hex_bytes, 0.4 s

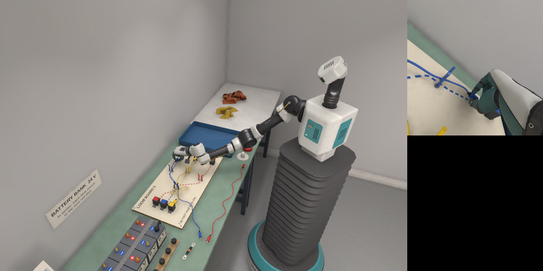R -192 1155 1327, -27 93 26, -86 -36 36, 3, tips 14 35 124, 16 60 125, 7 45 64, -10 43 56, -22 42 51. Base. Camera 1200, -1 58 81, 100 1 0

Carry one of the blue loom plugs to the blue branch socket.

66A82A8407586A47D4FFF800800800800800800800800800800800800800800800800800800
